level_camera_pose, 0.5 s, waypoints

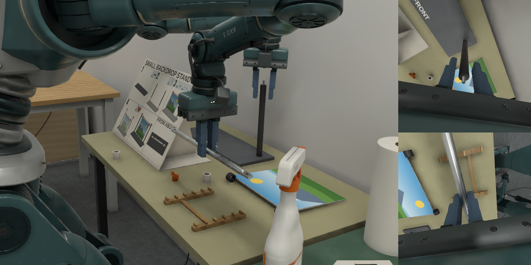R 21 327 884, 0 100 0, -87 0 -49, 12. L 173 280 1189, -1 100 0, 98 1 -21, 29. Base. Camera 465, 1 31 95, 100 -2 0
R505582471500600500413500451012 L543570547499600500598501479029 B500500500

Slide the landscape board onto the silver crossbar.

R505582471500600500413500451000 L543570547499600500570500572029
